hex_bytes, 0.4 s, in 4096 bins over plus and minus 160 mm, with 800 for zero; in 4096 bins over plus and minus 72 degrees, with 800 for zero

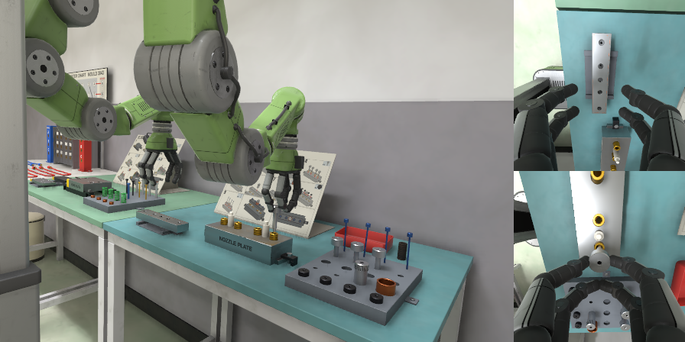R 74 187 828, 0 100 0, 63 0 78, 21, tips 18 -18 146, 18 19 146, -18 5 142, -18 -5 142. L -293 170 1043, 0 100 0, 63 0 78, 60, tips 18 38 147, 18 -38 147, -18 -38 147, -18 38 147. Base. Camera 299, 1 12 99, 100 -6 0

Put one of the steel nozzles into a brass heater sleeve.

80E8018858077F9801F2180080080080080080080080080080080080080080080080080080085B800800800800800800800800800800800800800800800
